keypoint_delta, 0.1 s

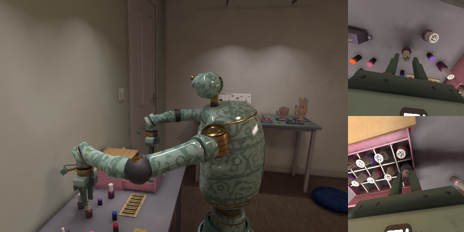R -126 555 1302, 0 100 0, 17 1 99, 20. L -355 575 868, 0 100 -1, 17 1 99, 37. Base. Camera 661, 0 23 97, 100 -1 0

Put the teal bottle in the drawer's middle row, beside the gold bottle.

R500520500503501520497501481 L501517500499499500499499500 B500500500
